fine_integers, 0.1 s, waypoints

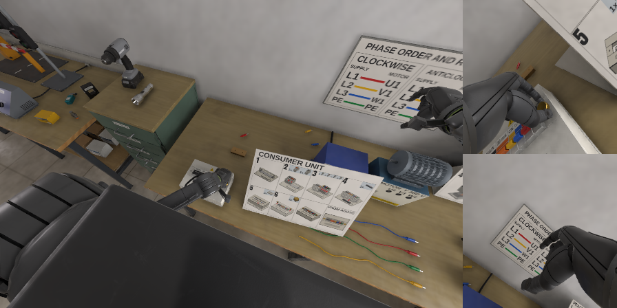R 584 -274 1242, 46 0 -89, 89 0 46, 42, tips 13 2 104, 13 77 105, 5 37 63, -8 34 56, -18 33 50. L 371 156 855, 0 0 -100, -99 12 0, 6, tips 16 -27 104, 13 -52 105, 6 -38 52, -8 -37 47, -18 -35 43. Base. Head 22 58. Camera 116 25 1552, 49 20 -85, 38 -93 0
58352,-27441,124210,19527,19539,4851,4197,1286,215,10434,1281,7668,10486,518,3676,6269,-792,3355,5583,-1809,3297,5050,37102,15576,85513,-20852,23479,21,564,1644,-2658,10432,1292,-5164,10517,587,-3800,5223,-831,-3661,4695,-1834,-3512,4289,0,0,0,3855,10107

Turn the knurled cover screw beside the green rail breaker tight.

58399,-27426,124176,19526,19538,4854,4162,1292,268,10481,1285,7671,10484,519,3676,6279,-792,3354,5591,-1799,3298,5058,37119,15572,85374,-20837,23559,-10,809,1686,-2524,10443,1257,-5383,10556,584,-3724,5291,-836,-3675,4666,-1779,-3418,4387,34,27,4,3831,10112
